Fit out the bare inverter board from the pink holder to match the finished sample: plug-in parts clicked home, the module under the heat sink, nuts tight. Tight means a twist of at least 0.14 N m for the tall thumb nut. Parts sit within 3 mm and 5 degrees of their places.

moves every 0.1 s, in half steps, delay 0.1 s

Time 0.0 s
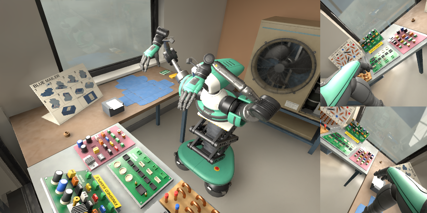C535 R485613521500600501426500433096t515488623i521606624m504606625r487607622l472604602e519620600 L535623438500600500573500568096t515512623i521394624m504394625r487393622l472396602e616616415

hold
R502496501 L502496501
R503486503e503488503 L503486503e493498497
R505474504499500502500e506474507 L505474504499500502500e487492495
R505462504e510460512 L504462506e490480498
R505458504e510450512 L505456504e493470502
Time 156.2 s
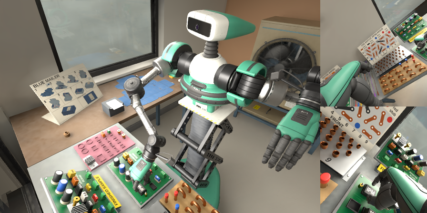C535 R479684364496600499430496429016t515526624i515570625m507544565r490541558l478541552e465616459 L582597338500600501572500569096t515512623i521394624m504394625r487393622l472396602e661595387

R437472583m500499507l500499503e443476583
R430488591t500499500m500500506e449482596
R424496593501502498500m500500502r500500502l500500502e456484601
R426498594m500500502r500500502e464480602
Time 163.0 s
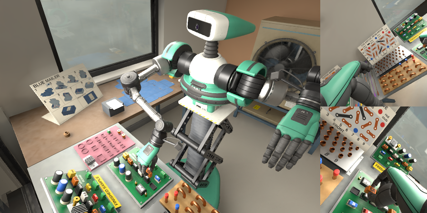C535 R488674371499600501427500432002t515534624i516559625m507544569r490541561l478540556e461610461 L582597338500600501572500569096t515512623i521394624m504394625r487393622l472396602e661595387

R515558484
R504538495
hold
hold
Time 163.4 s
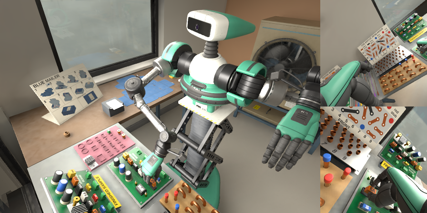C535 R491683367499600500427500432002t515534624i516559625m507544569r490541561l478540556e467615456 L582597338500600501572500569096t515512623i521394624m504394625r487393622l472396602e661595387

hold
hold
R500502500499498502500
R500506500499496504500
R500510500
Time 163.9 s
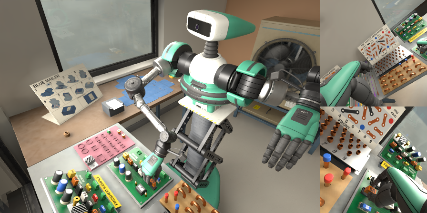C535 R491683367498600500428499431002t515534624i516559625m507544569r490541561l478540556e467615457 L582597338500600501572500569096t515512623i521394624m504394625r487393622l472396602e661595387

R499514502
R499514502
R500512500
R500506500
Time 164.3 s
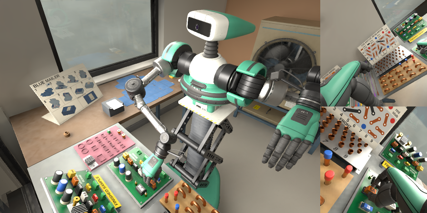C535 R491686368497600500428498430002t515534624i516559625m507544569r490541561l478540556e467616457 L582597338500600501572500569096t515512623i521394624m504394625r487393622l472396602e661595387

hold
hold
R500500500t500503499i501497499r500500499
R500502500t500501500i500499500
Rt500499500i500501500r500500501
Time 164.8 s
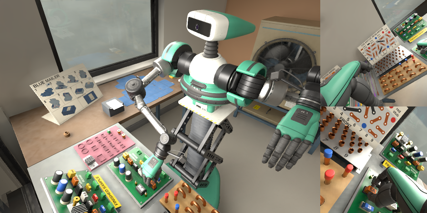C535 R491687367497600499428498430003t515533624i516559625m507544569r490541561l478540556e467617457 L582597338500600501572500569096t515512623i521394624m504394625r487393622l472396602e661595387

R499496504t500499500i500501500r500500501
R488480515t500498500i500502500
R475464531t500497500i499503500
R456468556t500497500i499503500e450474554
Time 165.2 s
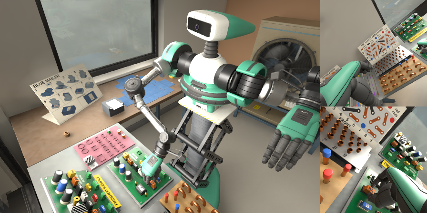C535 R489683370497600499428498430006t515531624i516562625m507544569r490541562l478540556e464615460 L582597338500600501572500569096t515512623i521394624m504394625r487393622l472396602e661595387

R440482576i499503500m500500502r500500502l500500502e444476575
R427494586501500498500m500499503l500499502e445480590
R426498590t500499500i500502500m500499503r500500502l501499502e450482599
R427502592m500500502r500500502l500500502e457480603
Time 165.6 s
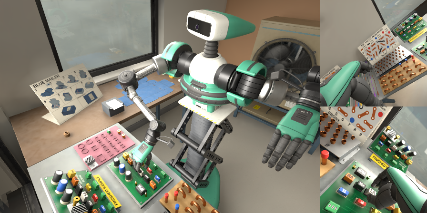C535 R478681384498600499428498430009t515529624i515564625m507543571r490541563l478539557e456612472 L582597338500600501572500569096t515512623i521394624m504394625r487393622l472396602e661595387

R427500592m500501502l500500502
R425500591
R425500591r500499501
R425500591e492472608
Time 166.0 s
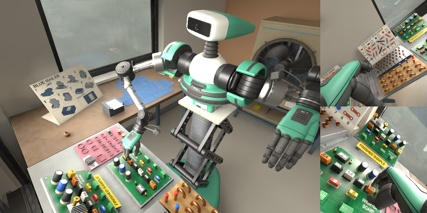C535 R463681403498600499428498430011t515529624i515565625m507544573r490541565l478539560e449608493 L582597338500600501572500569096t515512623i521394624m504394625r487393622l472396602e661595387

R425500591e500470607
R425500591501500498500e509470606
R427500592e517472603
R425498591
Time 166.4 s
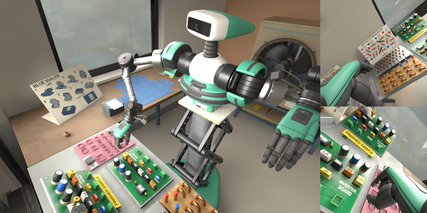C535 R449681422499600500428499430011t515529624i515565625m507544574r490540566l478539560e449603515 L582597338500600501572500569096t515512623i521394624m504394625r487393622l472396602e661595387

R425498591
R425500591
R425502591
R428502588
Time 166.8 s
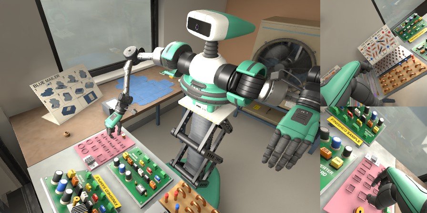C535 R434681441499600500429499430011t515529624i515565625m507544574r490540566l478539560e455598534 L582597338500600501572500569096t515512623i521394624m504394625r487393622l472396602e661595387

R432504584
R444512569
R457520552
R475516527
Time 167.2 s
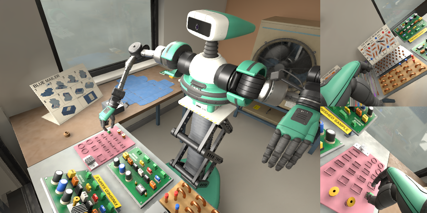C535 R422683456499600500429500430011t515529624i515565625m507544574r490540566l478539560e462595545 L582597338500600501572500569096t515512623i521394624m504394625r487393622l472396602e661595387

R492508510
hold
hold
hold
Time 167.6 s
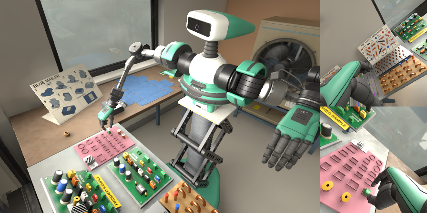C535 R420685459499600501429500430011t515529624i515565625m507544574r490540566l478539560e463595546 L582597338500600501572500569096t515512623i521394624m504394625r487393622l472396602e661595387

R500510500
R500522500
R500530500
R498528499
R500518500
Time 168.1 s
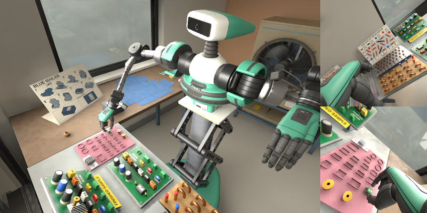C535 R420688459499600501429500430011t515529624i515565625m507544574r490540566l478539560e462596545 L582597338500600501572500569096t515512623i521394624m504394625r487393622l472396602e661595387

hold
hold
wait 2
Rt500502500i500498500
Rt500504500i500495500
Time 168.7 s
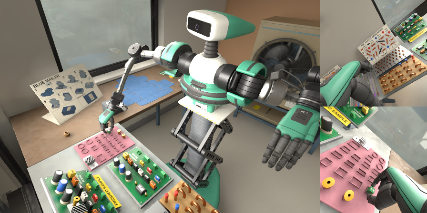C535 R420691459499600501429500430011t515529624i515565625m507544574r490540566l478539560e461597544 L582597338500600501572500569096t515512623i521394624m504394625r487393622l472396602e661595387

Rt500504500
Rt500504500i501495500
Rt500504500i501495500
Rt500504500i501495500
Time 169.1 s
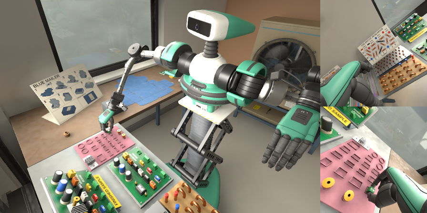C535 R420691459499600501429500430004t515533624i516560626m507544574r490540566l478539560e461597544 L582597338500600501572500569096t515512623i521394624m504394625r487393622l472396602e661595387

Rt500502499i500497499
Rt500503498i500496498m500500498r500501498l501500498
R503496499t500506498i500494498m500500497r500500497
R512476492m500500497l501500497
R526456478i501495499m500500497r499500497
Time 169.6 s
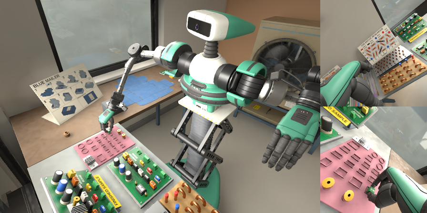C535 R420690459499600501429500430003t515533624i516559625m507544572r491540564l479539558e461597544 L582597338500600501572500569096t515512623i521394624m504394625r487393622l472396602e661595387

R550460459501500498500
R572476446r500501498l500501499
R585492434e474508460
R589498429
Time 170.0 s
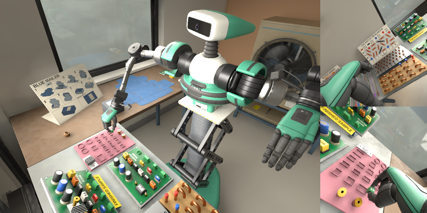C535 R429684452500600501428500430002t515534624i516559626m507544569r490540561l479539556e461596543 L582597338500600501572500569096t515512623i521394624m504394625r487393622l472396602e661595387

R589498427
R592500430
R591500429
R591500429502502501500
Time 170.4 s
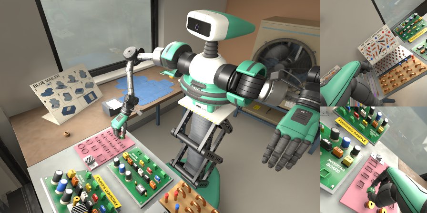C535 R446683437500600501428500430002t515534624i516559626m507544569r490541561l479540555e454600532 L582597338500600501572500569096t515512623i521394624m504394625r487393622l472396602e661595387

R588500431e476528404
R583502433501500498500e483524404
R569506442
R554512458t502505499m500500499l500500499
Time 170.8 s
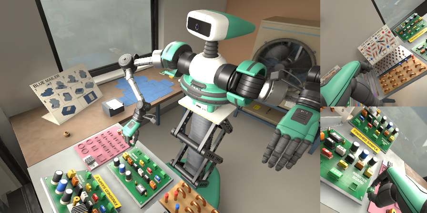C535 R464683423500600501428501431002t515534624i516559626m507544569r490541561l479540555e449605514 L582597338500600501572500569096t515512623i521394624m504394625r487393622l472396602e661595387

R530508477
R512504492
hold
hold
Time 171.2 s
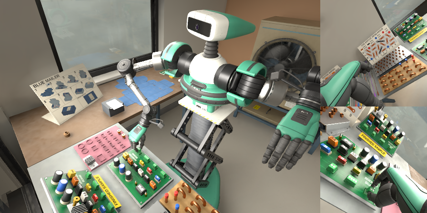C535 R471685416500600501428501431003t516534624i516559626m507544568r490541561l479540555e449609505 L582597338500600501572500569096t515512623i521394624m504394625r487393622l472396602e661595387

hold
R499500502497498501500
R499504504497494501500
R500510504
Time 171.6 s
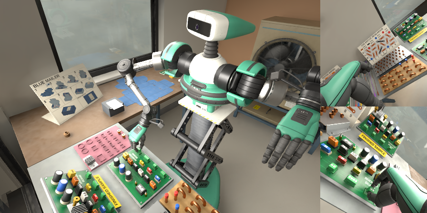C535 R471685417500600500429500430003t516534624i516559626m507544568r490541561l479540555e449609505 L582597338500600501572500569096t515512623i521394624m504394625r487393622l472396602e661595387

R499512502
R500514500
R499512497
hold
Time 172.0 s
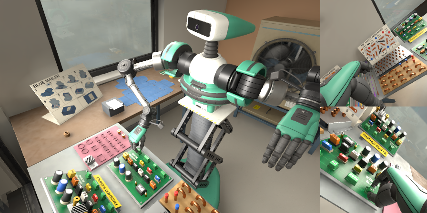C535 R471687417500600500430500429002t516534624i516559626m507544568r490541561l479540555e449610506 L582597338500600501572500569096t515512623i521394624m504394625r487393622l472396602e661595387

R502502501
Rt499505499i500494498
hold
hold
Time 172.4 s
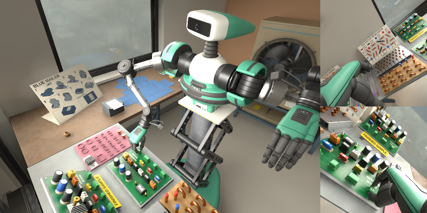C535 R471688417500600500430500429002t516534624i516559626m507544568r490541561l479540555e450610506 L582597338500600501572500569096t515512623i521394624m504394625r487393622l472396602e661595387

R500502500t500503499i500497499
Rt501500500i500500501
Rt500499500i500501500
R499498502t500498500i500502500
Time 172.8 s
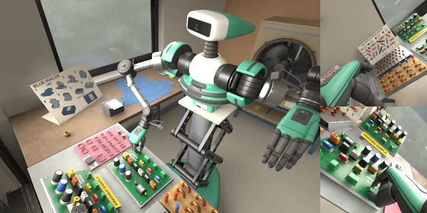C535 R471688417500600500430500429004t516533625i515560626m507544568r490541561l479540555e450610506 L582597338500600501572500569096t515512623i521394624m504394625r487393622l472396602e661595387

R500482500t500497500i500502499
R500464500t500497500i499503500
R500456500t500497500i499505500m500500502r500500502l500500502
R501462503m500499503r500499503
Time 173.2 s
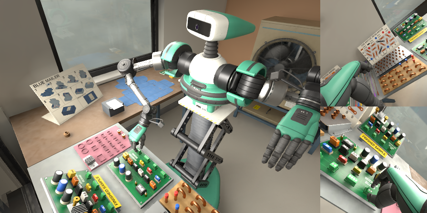C535 R471684417500600500430500429008t516530625i515563626m507544568r490541561l479540555e449609507 L582597338500600501572500569096t515512623i521394624m504394625r487393622l472396602e661595387

R502476501m499499504r500499504l500500503
Rr500500502
Rm500500502r500500502l500500502
Rm500501502
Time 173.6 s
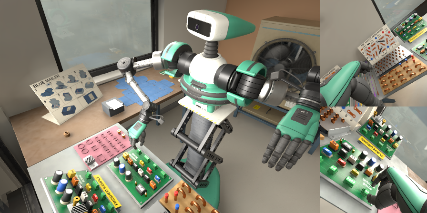C535 R471680417500600500430500429011t515529624i515566626m506543573r490540565l478540558e449607508 L582597338500600501572500569096t515512623i521394624m504394625r487393622l472396602e661595387

Ri500499500
Rt504501500i500502500m500500502
Rt527514497i499518500m499500514r499499507l501499502
Rt546533485i502551491m497529546r498508533l500498514
Rt544549469i505563479m496581543r494549553l493521540
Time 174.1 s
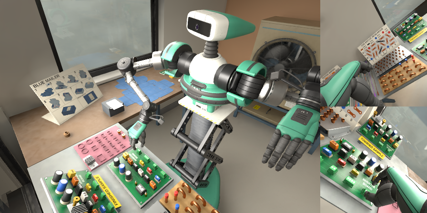C535 R471680417500600500430500429009t534536624i514578626m506543585r490539571l479539561e449607508 L582597338500600501572500569096t515512623i521394624m504394625r487393622l472396602e661595387

Rt518555458i510550476m498600512r493593531l483564536
Rt495545463i509527481m501573484r495590498l479577511
Rt489525479i507511490l487558486
Rt493507495i502500500m501507495l497520489
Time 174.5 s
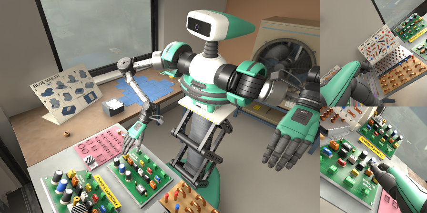C535 R471680417500600500430500429029t564598577i524640601m504645610r483633609l460607598e449607508 L582597338500600501572500569096t515512623i521394624m504394625r487393622l472396602e661595387

Rt498493507i495478518m500479513r500495503l500505496
Rt494479513i491445528m500431515r502455518l503482511
Rt483466511i492422521m501404481r505413499l511440509
Rt471457501i498432505m502427454r506416461l517424479
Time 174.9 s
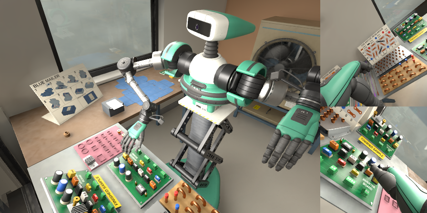C535 R471680417500600500430500429000t554588586i518602625m504596625r484608619l461606598e449607508 L582597338500600501572500569096t515512623i521394624m504394625r487393622l472396602e661595387

Rt473464494i501462497m502469456r505452451l513447458
Rt482478494i501488497m501494480l509482467
Rt491492495i500499500m500499494l503498488
Rt493496496m500500498r500500494l501500495
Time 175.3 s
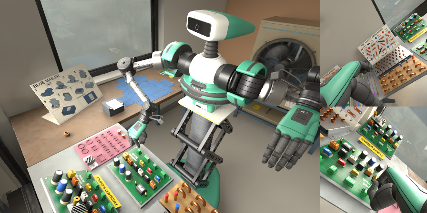C535 R471680417500600500430500429000t528547585i517549625m506544576r490540571l478538564e449607508 L582597338500600501572500569096t515512623i521394624m504394625r487393622l472396602e661595387

R502500477t496498498e497498473
R508500439499502502500t499499499m500500499l500501497e500504432
R512502406t499499499e505512401
R515500392500502500500e513516396
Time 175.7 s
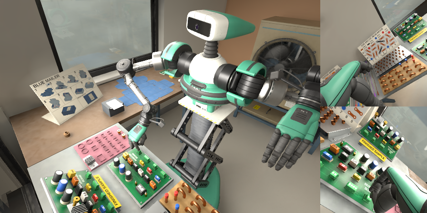C535 R472680410499600499429499429000t522544582i518549625m506544575r490540567l478539560e449607502 L582596339500600501572500569096t515512623i521394624m504394625r487393622l472396602e661596387

R514504394t499500499e520518401
R515500397e525512405
R515502399e533512408
R513500396e538508410
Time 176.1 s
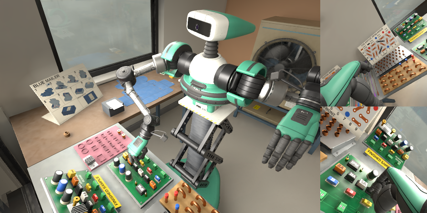C535 R475681388500600500429500430000t521544581i518549625m506544574r490540566l478539560e452610482 L582597338500600501572500569096t515512623i521394624m504394625r487393622l472396602e661595387

R514502394e544508412
R514504394e551508415
R512510417e546510434
R505522457e530512464
